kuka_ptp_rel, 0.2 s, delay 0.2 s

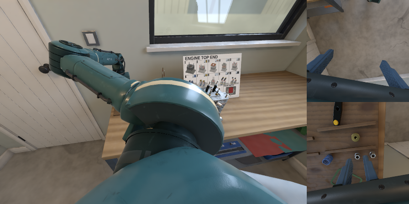R joints 104 14 108 78 -109 -72 -25, 375 -608 67, 0 -1 -100, 88 48 0, 25. L joints 114 18 -99 80 -67 93 -119, 488 53 224, 0 0 -100, 0 100 0, 110. Torso joints 367. Base. Head -77 40. Camera 48 -83 455, 17 -75 -64, -98 -22 0

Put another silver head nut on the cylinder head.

R: PTP_REL {A1 -0.92, A2 0.60, A3 0.65, A4 -3.08, A5 0.06, A6 -0.33, A7 -1.96}
L: PTP_REL {A1 0.02, A2 0.04, A3 0.00, A4 0.10, A5 0.00, A6 -0.02, A7 0.05}
